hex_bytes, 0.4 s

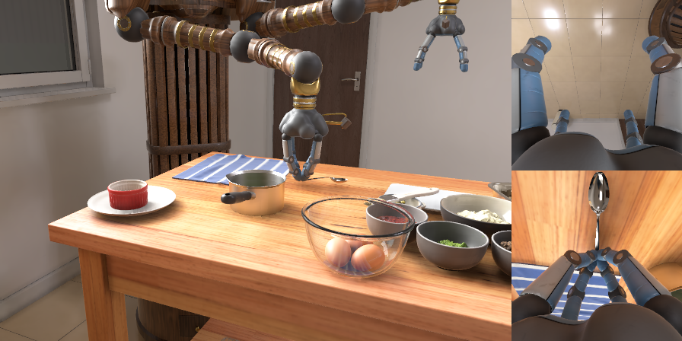R 128 332 1128, 0 100 0, -82 0 -57, 0, tips 0 -8 179, 10 1 180, 0 10 180, -10 0 180. L 687 62 1641, 0 100 0, -93 0 -37, 195, tips 0 110 179, 110 0 179, 0 -110 179, -110 0 179. Camera 365, 0 28 96, 100 -1 0

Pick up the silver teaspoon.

83791440B7DB7D4705FFF8008008008008008008008008008008008007F98027FB800800801000800800800800800800800800800800800800
